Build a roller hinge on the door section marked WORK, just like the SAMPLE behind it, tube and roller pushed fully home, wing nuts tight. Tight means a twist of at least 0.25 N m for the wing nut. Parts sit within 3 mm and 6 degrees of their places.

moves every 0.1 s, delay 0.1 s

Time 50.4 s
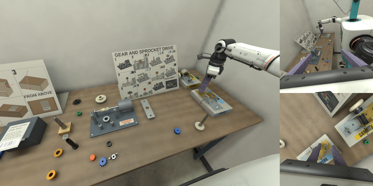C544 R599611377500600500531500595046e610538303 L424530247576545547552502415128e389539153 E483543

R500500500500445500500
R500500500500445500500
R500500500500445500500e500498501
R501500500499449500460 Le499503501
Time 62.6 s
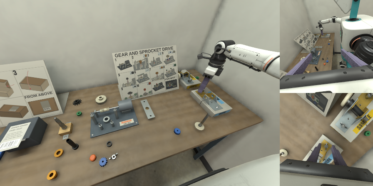C544 R599612377500600500550500586046e610538303 L424531247576545547552502415128e388541154 E483543

R500500500500445500500
R500500500500445500500
R500500500500445500500e500497500 Le500500499
R500500500500445500500
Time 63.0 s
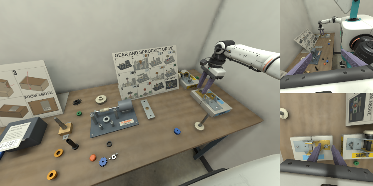C544 R599612377500600501458499591046e610538303 L424531247576546547552502415128e388540153 E483543

R500499500500449500460
R501500500500467500460
R500500500499487500460
R500500500499497500500
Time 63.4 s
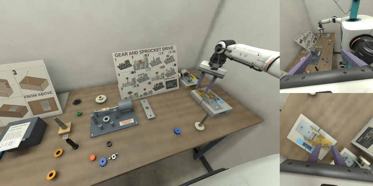C544 R600612377500600500425500567037e610538303 L424531247576546547552502415128e388540154 E483543

R499500500500499500463
hold
hold
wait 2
R499500500500524500500
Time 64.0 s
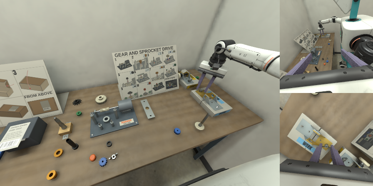C544 R600612377500600500425500566036e610538303 L424531247576546547552502415128e388540154 E483543

R499500500500548500500
R499500500500554500500
R499500500500555500500
R499500500500555500500
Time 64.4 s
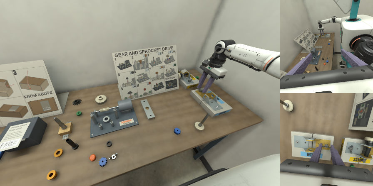C544 R600612377500600500493500600036e610538303 L424531247576546547552502415128e388540154 E483543

R499500501500555500500e500497501
R499500501500555500500
R499500501500555500500
R499500501500555499500
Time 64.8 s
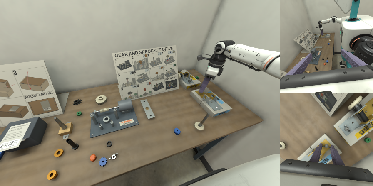C544 R600612377500600499571500571036e609538303 L424531247576545547552502415128e388540153 E483543

R499500501500555499500
R499500502501555500500
R500500502501555499500
R500500502501556499500
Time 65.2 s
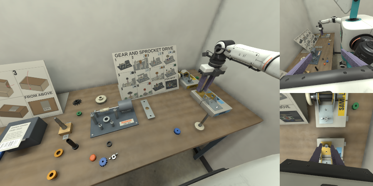C544 R599612377499600499600500494036e609538303 L424531247576545547552502415128e388540154 E483543

R500500502501556499500e500496500 Le500500499
R500500502501555499500
R500500502500555499500
R501500501500555499500
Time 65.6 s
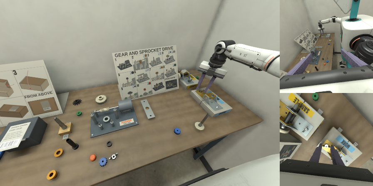C544 R599612377499600500561500420036e610537303 L424531247576546547552502415128e389540153 E483543

R501500501500555499500
R501500501500555499500
R501500501500555500500
R501500501500555500500
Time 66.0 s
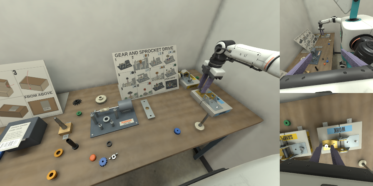C544 R599612377499600500480500402036e610538303 L424531247576545547552502415128e389540153 E483543

R501500501500552500510e498497501 Le500499500
R501500500500534500500 Le499503501
R501500500500514500500
hold
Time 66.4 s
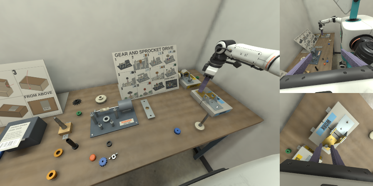C544 R599612377499600501434500425036e610536302 L424531247576545547552502415128e388540154 E483543

hold
R500500500
hold
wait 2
R500500500500476500500
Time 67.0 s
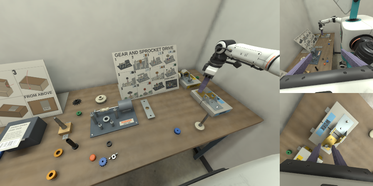C544 R599612377499600501434500425046e610537303 L424531247576545547552502415128e388540154 E483543

R500500500500453500500
R500500500500446500500
R500500500500445500500
R500500500500445500500
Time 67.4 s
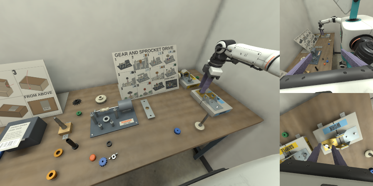C544 R599612377499600500495500400046e610537303 L424531247576546547552502415128e388540154 E483543

R500501500500445500500
R500501500500445500500
R500500500500445500500e500498500
R500499500500445500500
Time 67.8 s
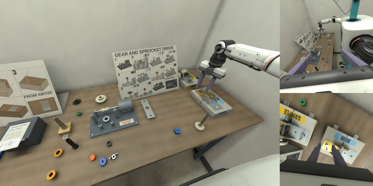C544 R599612377499600500572500430046e609538303 L424531247576546547552502415128e388540153 E483543

R500500500500445500500
R500501500500445500500
R500500500500445500500
R500500500500445500500
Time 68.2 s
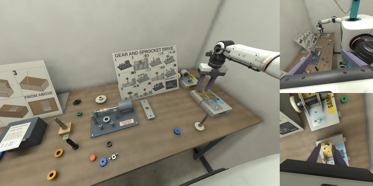C544 R599613377500600500600500508046e609539303 L424531247576545547552502415128e389540153 E483543

R500500500500445501500
R500500500500445501500
R500500500500445500500
R500500500500445500500e500497500 Le499500500
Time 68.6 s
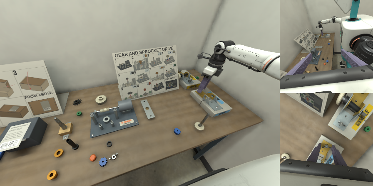C544 R599613377500600500559500581046e610539303 L424531247576546547552502415128e389540153 E483543

R500500500500446500500
R500499500500446500500
R501500500500445500500
R500500500500445500500
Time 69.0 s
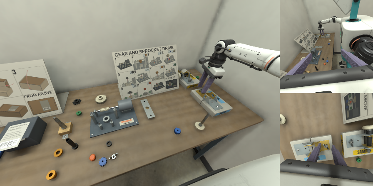C544 R599612377500600501479499598046e610538303 L424530247576546547552502415128e388539153 E483543

R500500500499449500460
R500500500499467500460
R500500500500486500460
hold
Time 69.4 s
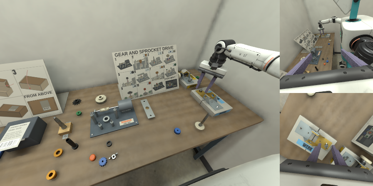C544 R599612377500600500426500567046e610538303 L424530247576546547552502415128e389539153 E483543

R500500500500500500464
hold
hold
hold
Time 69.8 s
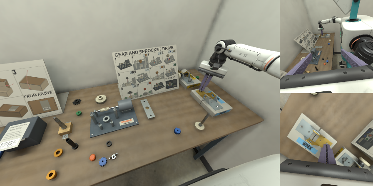C544 R599612377500600500425500567003e610538303 L424530247576545547552502415128e388539153 E483543

hold
R500500500500523500500
R500500500500547500500
R500500500500554500500e500498501
R499500501500555500500 Le499503501
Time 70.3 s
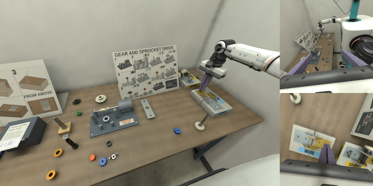C544 R600612377500600500473500596003e610538303 L424530247576545547552502415128e389539153 E483543

R499500501500555500500
R499500501501555500500
R500500501501555499500
R500500501500555499500e500498501
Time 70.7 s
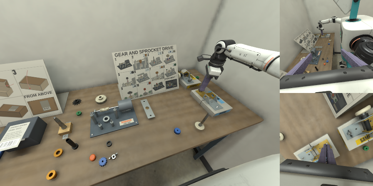C544 R599612377500600500554500584003e610538303 L424530247576545547552502415128e388540154 E483543

R500500501500555500500
R500500501500555500500
R500500501500555499500
R500500501500555499500
